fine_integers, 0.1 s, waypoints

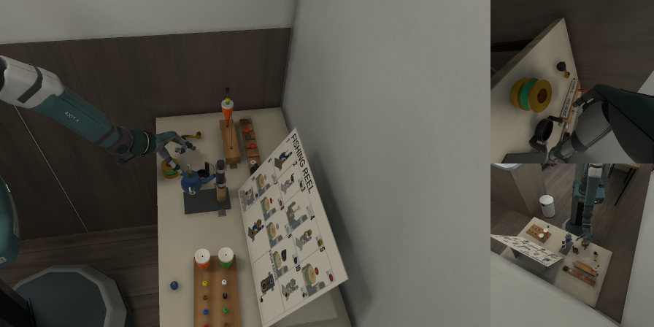R 634 -13 80, 49 -51 -71, 72 69 0, 60, tips 15 -5 124, 15 98 126, 7 43 75. Base. Camera 376 -730 973, 35 53 -77, 86 -52 4
63432,-1252,7976,9382,22042,-3864,6042,1514,-470,12440,1536,9801,12579,655,4342,7461,0,0,0

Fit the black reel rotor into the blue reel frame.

65667,-4353,3968,10611,22177,-3987,5935,1522,-459,12444,1543,9795,12582,653,4342,7470,0,0,0
